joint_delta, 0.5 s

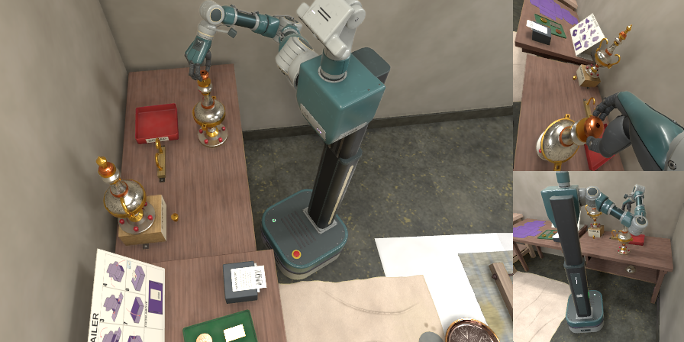R joints -47 48 73 122 94 -86 -32, 275 -447 1116, 1 -1 -100, 90 44 1, 37, tips 15 18 124, 24 70 125, 6 71 125, -10 42 56, -22 42 51. Torso joints 814. Base. Camera 638 576 2165, -26 -45 -86, -86 50 0

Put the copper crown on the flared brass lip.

R501480467499479522478485t500515498i499492498m500494498r500500500l500500500 B500500500
